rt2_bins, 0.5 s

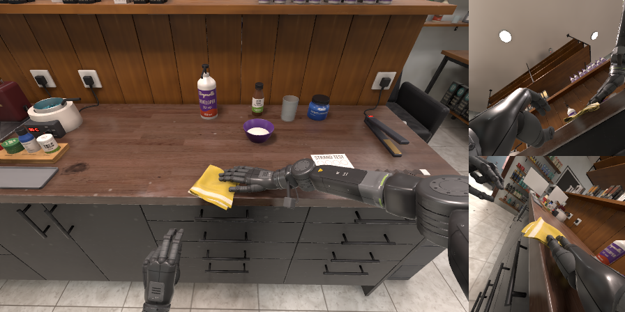R 571 -39 865, 13 34 -93, 33 87 36, 31, tips 56 104 74, 27 146 92, 5 153 102, -18 145 98, -40 123 85. L 386 142 906, 99 -12 -12, -12 2 -99, 30, tips 11 -28 124, 21 -75 126, 4 -73 126, -10 -43 56, -22 -42 51. Base. Head 0 39. Camera 83 0 1445, 77 0 -64, 0 -100 0

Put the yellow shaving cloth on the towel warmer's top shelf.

0 131 134 128 128 128 148 180 128 128 128 129 127 128 128 128 128 128 128 128 128 128 128 128 128 128 128 128 128 174 128 128 128 128 128 128 128 128 128 128 128 128 128 128 128 128 128 128 128 128
